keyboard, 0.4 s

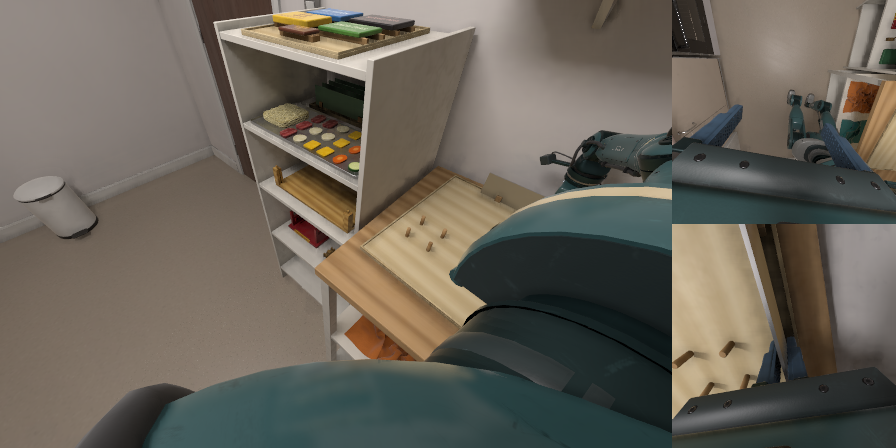R 576 486 504, 4 100 4, 74 -5 67, 10. L -413 71 -1, 0 100 0, 83 0 56, 110. Base. Head -34 46. Camera 523, 0 72 70, 100 0 0

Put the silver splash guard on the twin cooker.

R> r3 x10
